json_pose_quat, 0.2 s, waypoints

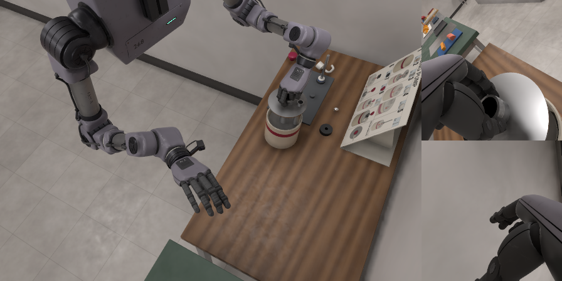R 524 -238 465, 83 -30 -46, 49 0 87, 96, tips 15 -12 123, 26 105 124, 5 106 125, -16 106 122, -40 102 103. L 373 286 247, 7 0 -100, 0 100 0, 28, tips 15 -26 124, 22 -69 125, 5 -70 126, -12 -42 56, -28 -40 51. Base. Camera 761 -423 1240, -40 34 -85, 72 69 -7
{"right": {"position": [0.524, -0.238, 0.465], "rotation": [0.447, 0.656, 0.550, 0.262], "gripper": 0.096, "thumb": [0.015, -0.012, 0.123], "index": [0.026, 0.105, 0.124], "middle": [0.005, 0.106, 0.125], "ring": [-0.016, 0.106, 0.122], "little": [-0.040, 0.102, 0.103]}, "left": {"position": [0.373, 0.286, 0.247], "rotation": [0.035, 0.002, 0.999, -0.002], "gripper": 0.028, "thumb": [0.015, -0.026, 0.124], "index": [0.022, -0.069, 0.125], "middle": [0.005, -0.070, 0.126], "ring": [-0.012, -0.042, 0.056], "little": [-0.028, -0.040, 0.051]}, "base": [0.000, 0.000, 0.000]}

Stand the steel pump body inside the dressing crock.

{"right": {"rotation": [0.447, 0.656, 0.549, 0.262]}, "left": {"position": [0.373, 0.286, 0.213], "rotation": [0.036, 0.002, 0.999, -0.001], "gripper": 0.014, "thumb": [0.023, -0.074, 0.098], "index": [0.020, -0.043, 0.115], "middle": [0.005, -0.043, 0.113], "ring": [-0.012, -0.043, 0.056]}}
